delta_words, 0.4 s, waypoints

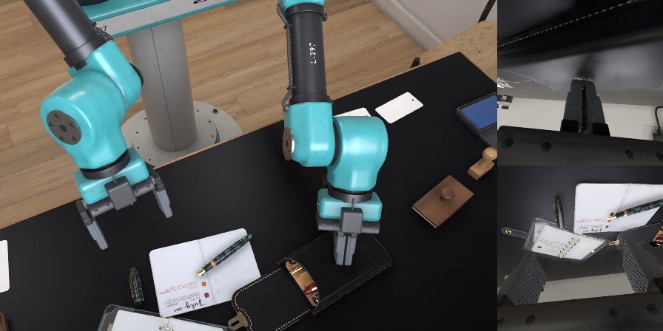R -178 637 361, 21 92 -34, 86 -1 51, 94. L 155 725 349, -5 80 -60, 100 0 -8, 2. Camera 774, 0 81 59, 100 0 0

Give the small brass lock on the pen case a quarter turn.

R right 0 L right 2 down 1 ccw 15 close 2
